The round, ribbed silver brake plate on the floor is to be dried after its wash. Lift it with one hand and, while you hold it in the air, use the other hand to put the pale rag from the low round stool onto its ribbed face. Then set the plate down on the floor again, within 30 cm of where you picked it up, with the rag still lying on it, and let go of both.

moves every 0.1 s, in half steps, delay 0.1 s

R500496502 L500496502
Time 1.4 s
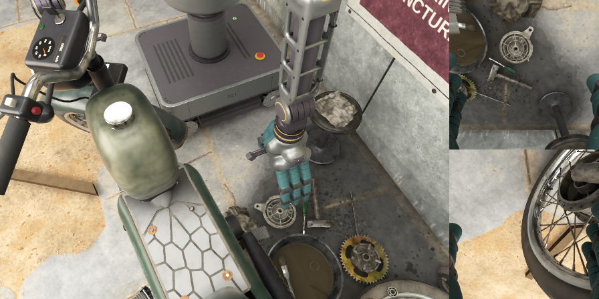C560 R357739475500600500539500408202t500381732i537616735m500616735r463616735e351551521 L538739368500600500461500592202t500620732i537383734m500383734r463383734e530543388

R500502502 L500502500
R500516500e500522500 L500516500e498524498
R500530502e500538500 L500528502e498538500
R502532504e500540500 L498532504e498540498
R500520500e502526498 L500520500e498528498
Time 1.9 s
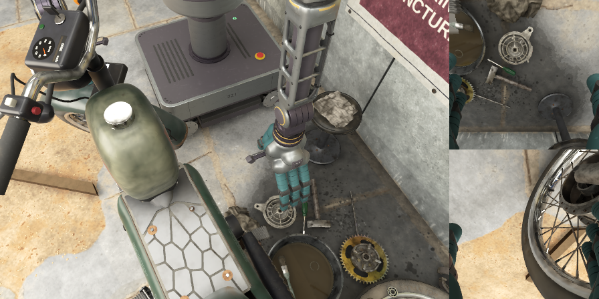C560 R357745475500600501539501408202t500381732i537616735m500616735r463616735e350555521 L538745369500600500461500592202t500620732i537383734m500383734r463383734e530547388

Re502514498
hold
hold
hold
hold
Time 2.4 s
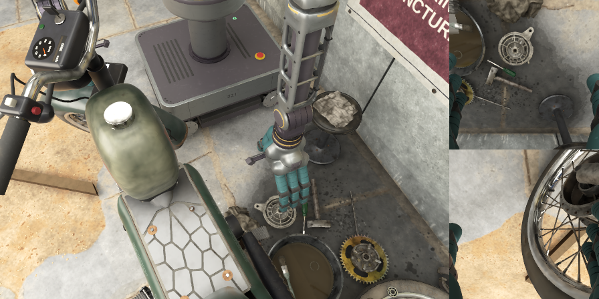C560 R357746475500600500539500408202t500381732i537616735m500617735r463617734e350558521 L538747368500600500461500592202t500620732i537383734m500383734r463383734e530550388

Li500499500r500499500
Li500490496r500490496
Li500473487r500473487
Li500468483r500468483
Rr500499501 Li500471482r500471482
Li500479485r500479485
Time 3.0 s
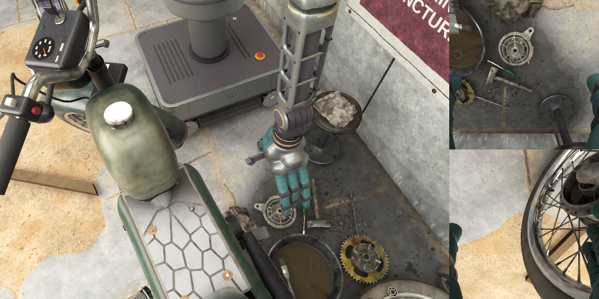C560 R357746475500600500539500408202t500381732i537616735m500617735r463617734e351558521 L538747368500600500461500592202t500620732i537360724m500383734r463360724e530550388

Rr500498501 Li500485488r500485488
hold
Rr500498500
R501494506t500504500i500496500m500496500r500495500 L502496502500502500500t500496500m500504500
R502486516502502498500t500509500i500491500m500490500r500490500 L507492507500508500500t500491500m500510500
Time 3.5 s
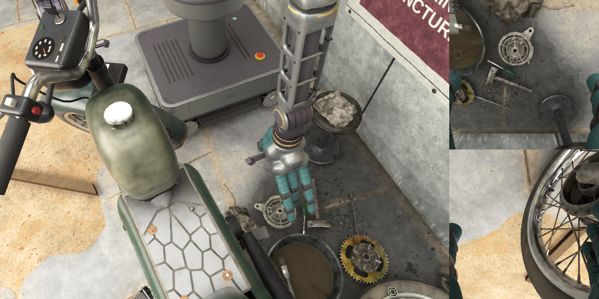C560 R357746475500600500539500408202t500381732i537616735m500617735r463617735e351558521 L538747368500600500461500592202t500619732i537337707m500383734r463337707e530550388

R501476530501506494500t500511500i500489500m500488500r500488500 L512488515500516500500t500488500m500512500
R501468540501508490500t500510500i500489500m500489500r500489500 L521482524498524500500t500490500m500511500
R500460548501510490500t500508500i500489500m500489500r500489500 L528480531498532500500t500492500m500511500
R504454556501512488500t500506500i500489500m500489500r500489500 L532480535500536502500t500494500m500511500
R507450558502514484500t500506500i500490500m500489500r500489500 L530480535500536502500t500494499m500511499
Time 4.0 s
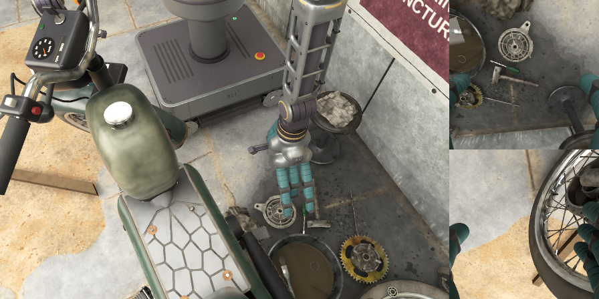C560 R358740483505600500534499406178t500394733i537601735m500600735r463601735e345552529 L543744373501600499479501598178t500606733i537336707m500399735r463336707e535547390

R512446555502516482500t500507500i500489500m500489500r500489500 L530478535500536500500t500493499m500511500
R519444546504518479500t500508500i500489500m500489500r500489500 L528478535500534500500t500492499m500512500
R528446535503518477500t500508499i500489500m500489500r500489500 L526482529502528500500t500492500m500513500
R535448524503518477500t500509499i500489500m500489500r500489500e470504588 L523484524502524500500t500491500m500512500
R540448514503518477500t500509499i500489500m500489500r500488500e476510575 L521484524500524500500t500491500m500512500
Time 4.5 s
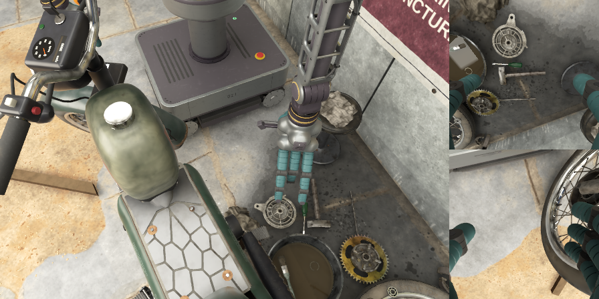C560 R363726496520598499518496402150t500405733i537584735m500583735r463583735e335544551 L550739382500600499514501599149t500595732i537336707m500418735r463336707e544541395

R543448507503518477500t500510500i500489500m500489500r500488500e481510567 L523484528500528500500t500491500m500512500
R544450501501518478500t500510500i500489500m500488500r500488500 L527480529500532500500t500491500m500512500
R548454500501518478500t500511500i500489500m500488500r500488500 L528482535502532500500t500490500m500512500
R550450494501520478500t500511500i500488500m500488500r500489500 L527480529500530500500t500490500m500512500
R555452492501518478500t500511500i500495500m500495500r500495500 L523484526500526500500t500489500m500512500
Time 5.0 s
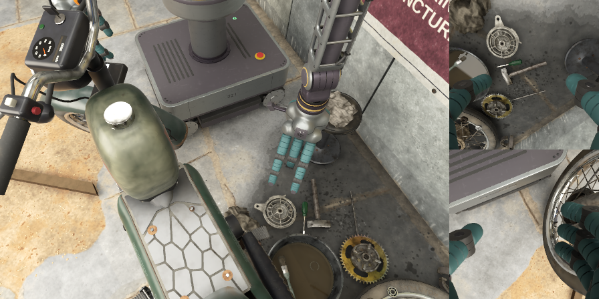C560 R375713497537593496500496400119t500418732i537567735m500566735r463566735e330543567 L557735389501600499542500591119t500583732i537336707m500436734r463336707e550537399

R559456487501516478500t500511500i500495500m500495500r500496500 L521484524500524500500t500489500m500511500
R561458485500516480500t500511500i500497500 L521484524500526500500t500490500m500505500
R564460483500514480500t500512500 L526484529500530500500t500489500m500504500
R566464480500512482500t500502500i500497500m500497500r500497500 L528482535500534500500t500488500
R568468476498510484500t500501500i500499500m500499500r500499500 L528482533500532500500t500488500
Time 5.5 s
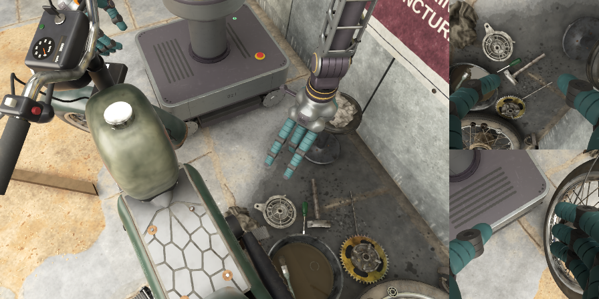C560 R391701493552585490484499401096t500434732i537559735m500558735r463559735e329543574 L563731396500600499565501576092t500568732i537336707m500448735r463336707e556533404

R567474474498508486500t500504500 L526486529502528500500t500488500
R569480472499506488500t500507499i500497499m500498499r500497499e501522488 L521490524502524500500t500498499i500501501m500506499r500501501
R571482468497504490500t500501500i500500499m500501500r500500499e503522477 L521490524500524500500t500499500i500499500m500501500r500499500
R569484468497502492500t500502500r500501500e505518471 L525490527500528500500t500496500m500499500
R569486470497502494500i500501500e508516463 L530492535500532500500t500492499i500504503m500507498r500504503
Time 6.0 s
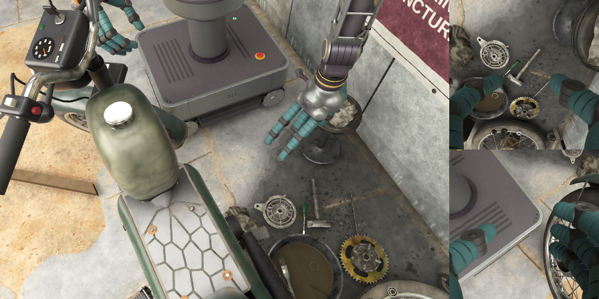C560 R410694485560579486477500403088t500439732i537557734m500556734r463556734e330546570 L569728404500600499584500554076t500557732i537336707m500453734r463336707e562530409

R569484468497502494500t500501500 L530492535500534500500t500499500i500502502m500498500r500502502
R569484468497502492500 L528494533500532500500t500499500i500499499r500499499
R569484470497502492500 L523498526500526500500
R569486468497502494500 L521500526500522500500
R569486468497502494500 L523500528500526500500
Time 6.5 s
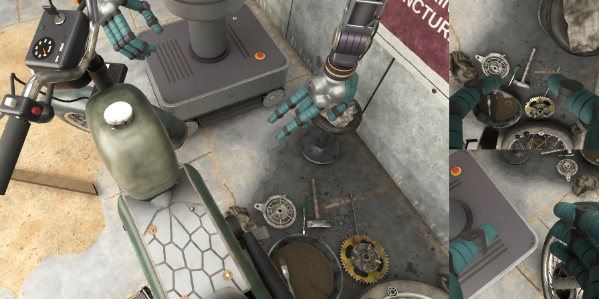C560 R429691476564575484475501403090t500439732i537558734m500558735r463558735e332549559 L577727412500600500597500526074t500553732i537336707m500451734r463336707e568529414

R569484468497502492500 L530500535500532500500
R569484468495502493500 L530500537498534500500
R569486468495504494500 L530500535498532500500
R569486468497504494500 L525498527500526500500
R569484470497502494500 L521498522500522500500e516504516
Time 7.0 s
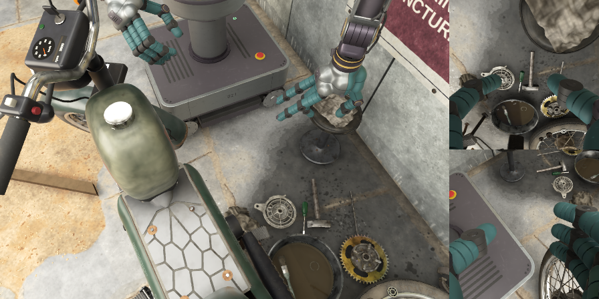C560 R449688466568571482473500404090t500439732i537558734m500558735r463558735e336551546 L584728421500600499600500496074t500553732i537336706m500450734r463336706e573530419

R567484470497502494500 L523500526500524500500e511508511
R569486470497502494500 L528500531500530500500e502512500
R567486470497502494500 L530500535500534498500e486514482
R563486471497502494500 L530500537500534498500e472522465
R555488473495502494500 L526500531500528500500e472526465
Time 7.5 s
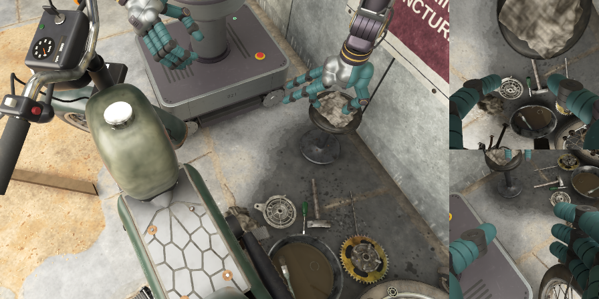C560 R468685457571568480472501404090t500439732i537558734m500558735r463558735e343554532 L591729428499600500595500468074t500553732i537336706m500450734r463336706e574532421

R546490479495502494500 L523500526500524500500e479524474
R533490486 L523500526500526498500e488518485
R519492492498502498500 L526500529500530498500e497516494
R510494497 L528500535500532498500e504516502
L530500537500534498500e511518509
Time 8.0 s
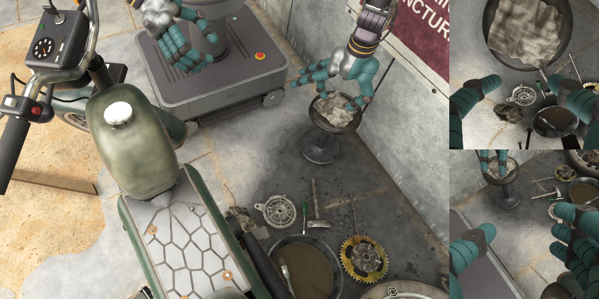C560 R479683452573565478471500404090t500439732i537558734m500558735r463558735e348556525 L598729436499600499582500443074t500553732i537336706m500450734r463336706e571537416

L533502539500536498500
L532500535500536500500e497526494
L528500535500532500500e490532487
L523500528500526498500
L518498520500516498500
